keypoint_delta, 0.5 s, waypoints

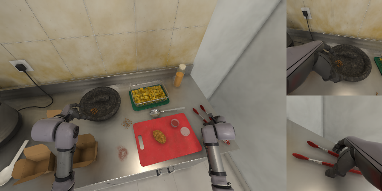R 431 697 338, -17 91 38, 91 0 41, 70, tips 15 5 125, 24 89 126, 5 90 125, -11 40 67, -27 38 60. L -321 554 324, 41 82 40, 70 0 -71, 46, tips 15 -5 124, 24 -87 126, 5 -44 74, -11 -40 66, -27 -38 59. Base. Head 0 52. Camera 717, 0 78 62, 100 0 0

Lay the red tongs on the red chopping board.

R500500500515500507485500493t500508500i500491500m500490500r500500499l500500500 L500500500503500497497500503t500500500i500500500m500500500r500500500l500500499 B500500500
